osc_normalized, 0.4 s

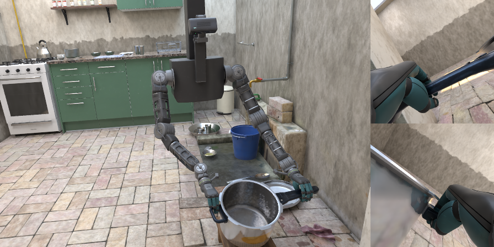R 670 -74 334, 46 5 -89, 89 5 46, 0, tips 9 46 120, 18 45 122, 6 45 59, -10 43 56. L 679 374 331, 61 -7 -79, -79 -7 -60, 4, tips 14 -36 124, 21 -55 125, 4 -55 124, -12 -54 121. Base. Camera 1735 -367 1164, -94 15 -32, 17 98 -6

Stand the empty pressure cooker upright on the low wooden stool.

[-0.209, -0.014, -0.090, 0.000, 0.000, 0.000, 1.00, 0.000, 0.000, 0.000, 0.000, 0.000, 0.000, 0.000, 0.000, 0.000, 0.000, 0.000, 0.000, -0.208, -0.014, -0.086, 0.000, -0.007, 0.000, 0.78, 0.003, 0.033, 0.006, 0.000, -0.032, 0.006, 0.000, -0.035, 0.004, 0.000, -0.037, 0.006, 0.000, 0.000, 0.000]
